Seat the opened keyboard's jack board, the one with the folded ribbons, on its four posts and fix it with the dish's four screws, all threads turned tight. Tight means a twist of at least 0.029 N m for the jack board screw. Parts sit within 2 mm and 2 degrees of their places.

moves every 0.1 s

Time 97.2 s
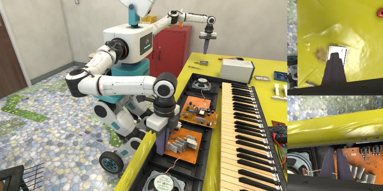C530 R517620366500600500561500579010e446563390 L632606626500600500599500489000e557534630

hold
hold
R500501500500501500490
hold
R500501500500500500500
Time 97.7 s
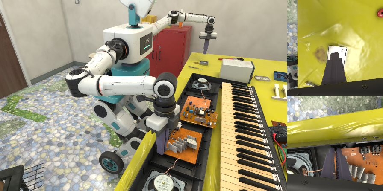C530 R517620366500600500562500579006e446563390 L632606626500600500599500489000e557534630

hold
hold
hold
R500501499500512500500
R499501499500532500500
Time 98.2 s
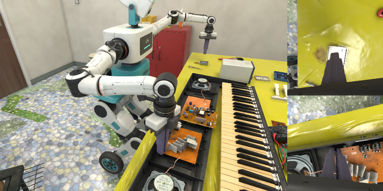C530 R517620366500600500567500574006e446563390 L632606626500600500599500489000e557534630

R499501499500546500500
R499501499500551500500
R499501499500551500500
R499501499500551500500
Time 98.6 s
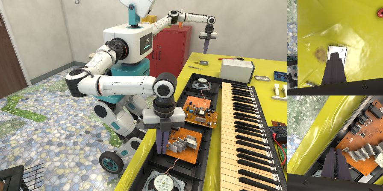C530 R516620366500600500600500500006e446563390 L632606626500600500599500489000e557534630

R499501500500551500500
R498501500500551500500
R498501500501551500500
R499501500500551500500
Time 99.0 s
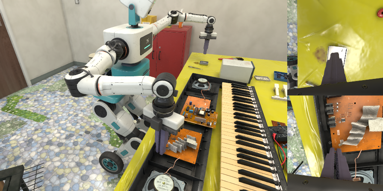C530 R516620366500600501571500430006e446563390 L632606626500600500599500489000e557534630

R499501501500551500500
R499501501500551500500
R499501501500551500500
R499501501500552500500e499496499
